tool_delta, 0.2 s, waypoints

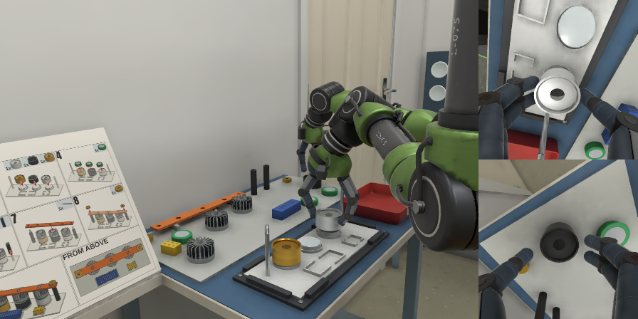R 208 325 1142, 0 100 0, 42 0 -91, 65, tips 0 -41 145, 12 41 147, -12 41 147. L 180 323 789, 1 100 0, -87 0 49, 47, tips 0 32 145, 12 -32 146, -12 -31 146. Base. Camera 375, -1 24 97, 100 4 0

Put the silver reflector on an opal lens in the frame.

R501500518500500500493t500506500i500496500m500495500 L500499507500500500485t500486497i500513498m500511498 B500500500
